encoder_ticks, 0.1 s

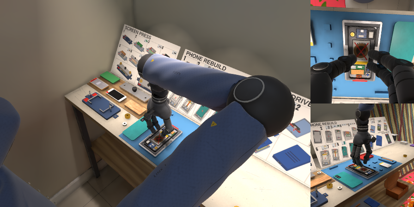R joints 126 16 -112 111 -67 28 92, 654 49 67, 0 0 -100, -4 100 0, 23, tips 0 -24 177, 15 22 178, -15 22 178. Torso joints 451. Camera 146 -472 860, 51 55 -66, 72 -69 -1
3483,2226,774,3312,1291,2365,3096,23,0,-24,177,15,22,178,-15,22,178,451

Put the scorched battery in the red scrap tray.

3471,2226,771,3316,1295,2351,3094,27,0,-25,176,15,25,178,-15,25,178,451
